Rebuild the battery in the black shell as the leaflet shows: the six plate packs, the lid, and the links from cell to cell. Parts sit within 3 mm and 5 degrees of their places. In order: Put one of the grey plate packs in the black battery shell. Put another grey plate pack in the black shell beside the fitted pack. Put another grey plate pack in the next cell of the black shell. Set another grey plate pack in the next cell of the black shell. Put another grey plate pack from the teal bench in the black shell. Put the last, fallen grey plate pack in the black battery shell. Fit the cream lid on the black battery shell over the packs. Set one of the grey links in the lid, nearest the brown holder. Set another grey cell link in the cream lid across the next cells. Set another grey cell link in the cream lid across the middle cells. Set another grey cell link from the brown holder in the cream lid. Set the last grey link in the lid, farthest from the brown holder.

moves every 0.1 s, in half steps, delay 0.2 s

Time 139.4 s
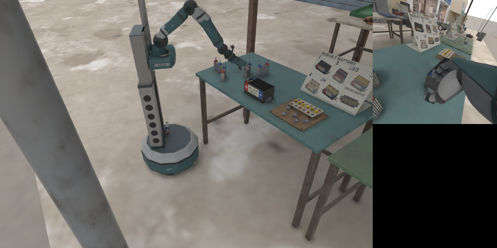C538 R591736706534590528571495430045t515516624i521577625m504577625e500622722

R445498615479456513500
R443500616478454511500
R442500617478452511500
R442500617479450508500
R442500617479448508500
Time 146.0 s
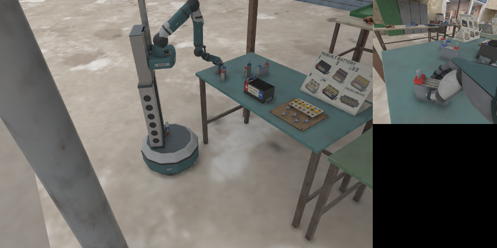C538 R550754778524580555591500460042t514518624i521574625m505575625e504626756

R503494500485488506500
R502496499489490505500
R502498499492494503500
hold
hold
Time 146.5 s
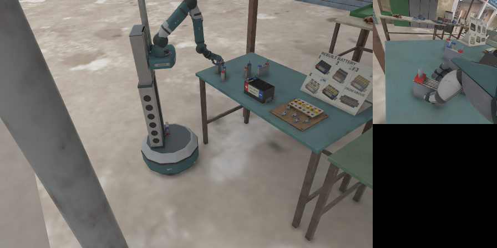C538 R550753777515587546595500469046t515516624i521577625m504577625e500622756

hold
Rt500506500i500495500m500495500
R498500501
Rt500505500i500495500m500495500
Rt500504500i500495500m500495500
Rt500504500i500495500m500496500
Ri500495500m500495500
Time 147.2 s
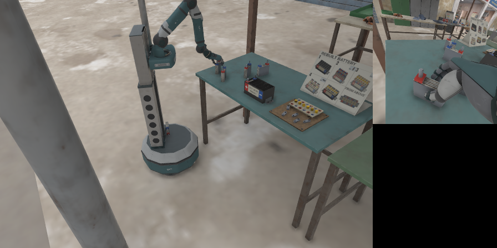C538 R550753777515588546595500469036t515521624i521572625m504572625e500622755

Rt500504500i500495500m500496500
Rt500504500i500495500m500495500
R500498500t500499500i500497500m500495500
Rt501509498i500494498m500498499
R500496500t502521494i499487495m500495497
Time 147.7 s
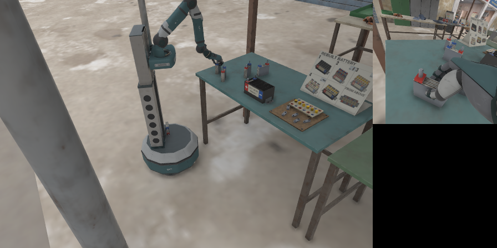C538 R550753777515588546595500469025t515525625i521565626m504565626e500622755

R500492500t503529489i499483493m500492496
R500482500t503527491
R500470497t504528490i499482493m500490496
R499450488500502500500
R497428475500506500500i500482494
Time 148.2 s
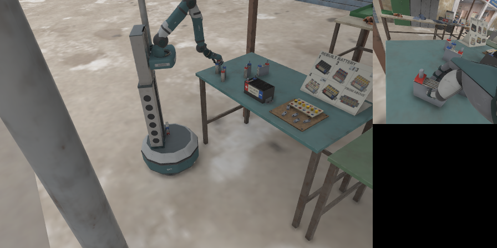C538 R550751777515588546595500469022t514527624i521564625m504565625e499620755

R495412456500510500500
R495406442502514499500
R499408431502518499500
R505412425502520499500
R514420418500522500500
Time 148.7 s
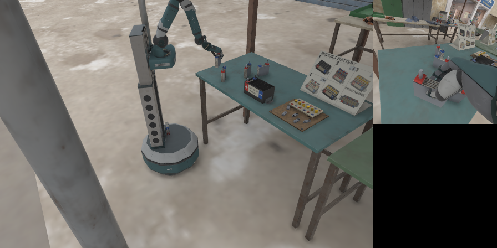C538 R550731767519587545592500460022t514527624i521564625m503565625e482606747

R525428412500524500500
R536444407502524499500
R545460403502524499500
R558478400500524500500
R564492401500522500500
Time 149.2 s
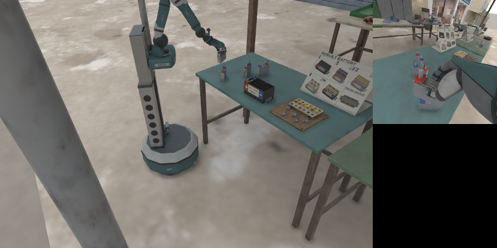C538 R556713744529587541581500442022t514527624i522564625m503565625e464598739

R567498402500520497500
R567500402500520497500
R567504402500518497500
R568506403499516498500
R569506405499514498500
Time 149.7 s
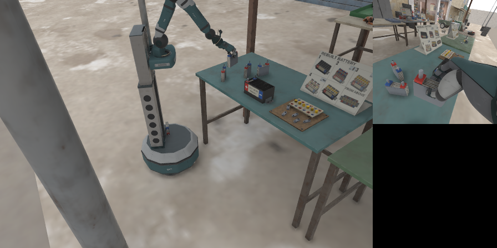C538 R576712716537586535567501426022t514527624i522564625m503565625e477604731

R568506406500514497500
R569508408500514497500
R567508409500512497500
R558508420499510498500t506528490
R548508433499508498500
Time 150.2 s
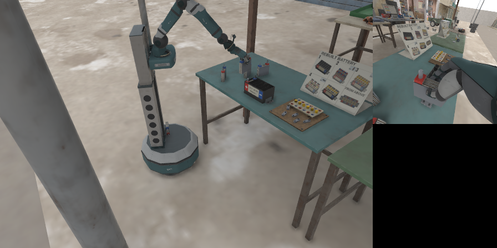C538 R594715695541586531558501419022t514527624i522564625m503565625e489612723

R535510447500506497500
R528510460500504497500
R517512473499504498500
R508512484
R502512493
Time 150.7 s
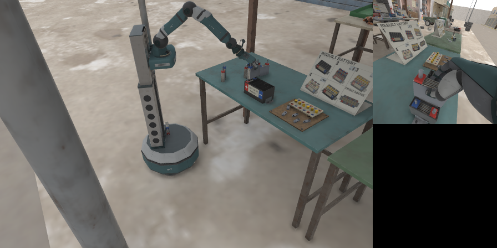C538 R605720680543586529553501415022t515527624i522564625m503565625e499624715

R500510497
R499508498
R498504501
R498500501
R498498501
